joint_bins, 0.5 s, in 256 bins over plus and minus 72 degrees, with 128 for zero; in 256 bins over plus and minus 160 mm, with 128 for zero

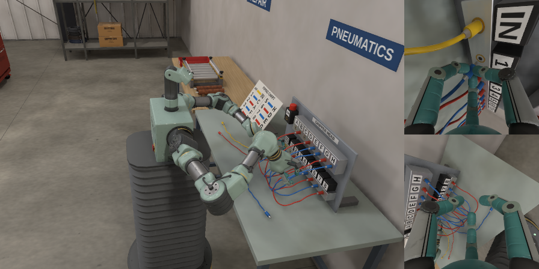R joints 143 85 -117 123 -124 95 10, 451 -432 327, 61 0 -79, -79 0 -61, 32, tips 0 -24 146, 21 12 147, -20 12 147. L joints 79 26 -101 90 34 -53 -55, 698 55 91, 79 -28 -55, 61 34 71, 9, tips 0 10 142, 13 -5 144, -13 -5 144. Torso joints 401. Base. Camera -150 -1290 1112, 21 83 -52, 97 -23 4

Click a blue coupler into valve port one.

128 128 128 128 128 128 128 56 128 128 128 128 128 128 128 128 128 129 126 127 121 129 133 124 0 128 128 128 127 127 128 128 128 128 128 128 128 128
